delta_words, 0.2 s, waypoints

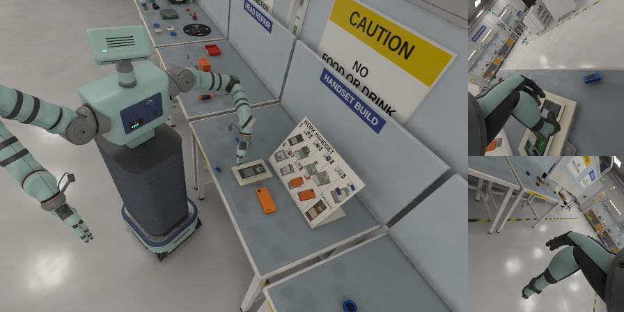R -436 832 379, 0 100 0, 74 0 -68, 81, tips 13 -10 103, 18 89 104, 3 90 105. L 101 972 814, 1 100 0, 12 0 99, 21, tips 13 -17 91, 13 -63 92, 5 -37 62. Base. Camera 1041, 6 75 66, 100 -8 0

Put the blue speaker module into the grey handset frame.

R right 1 down 1 near 1 tipaway 0 L left 49 down 5 near 6 cw 16 tipleft 1 close 1t500500500i500501499m500500500 B500500500
